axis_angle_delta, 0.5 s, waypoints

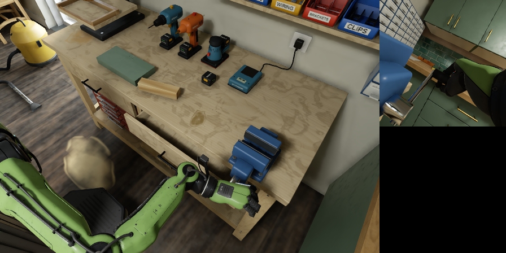R 453 -706 965, 26 -61 -75, 15 -75 65, 0, tips 14 49 121, 26 49 124, 3 49 124, -12 47 122. Camera 163 -702 1651, 47 38 -80, 63 -78 -1

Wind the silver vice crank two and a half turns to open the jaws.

position: -0.2 10.9 -0.3; rotation: 0.99 0.02 0.13 5.5; thumb: 0.4 3.1 -2.3; index: -0.5 -2.1 -1.0; middle: 0.1 -0.8 -0.5; ring: 0.0 -0.1 0.0
